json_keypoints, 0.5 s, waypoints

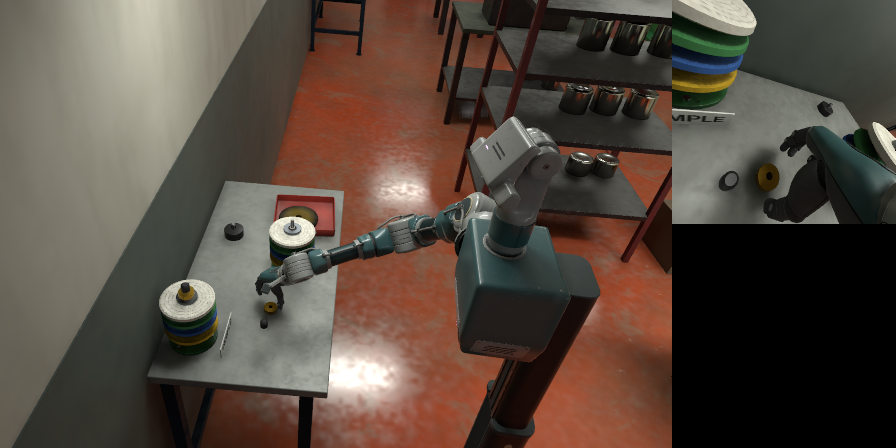R 577 -302 59, 0 -1 -100, 79 -61 1, 69, tips 15 5 124, 24 89 126, 6 89 125, -10 40 66, -21 39 60. Base. Camera 315 764 1246, 6 -78 -63, -99 -13 6
{"arm": {"points": [576.2, -301.6, 178.6, 541.4, -275.3, 58.3, 611.9, -329.2, 58.9], "thumb": [14.7, 5.1, 124.2], "index": [23.8, 88.8, 125.6], "middle": [6.1, 89.1, 125.3], "ring": [-9.8, 40.5, 66.0], "little": [-21.4, 39.2, 59.9]}, "base": [0.0, 0.0, 0.000]}

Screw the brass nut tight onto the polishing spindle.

{"arm": {"points": [575.9, -300.2, 176.5, 541.5, -274.5, 56.0, 611.8, -328.8, 57.1], "thumb": [14.7, 5.0, 124.2], "index": [23.8, 89.0, 125.6], "middle": [6.1, 89.3, 125.3], "ring": [-9.9, 40.4, 65.6], "little": [-20.8, 39.0, 60.1]}}
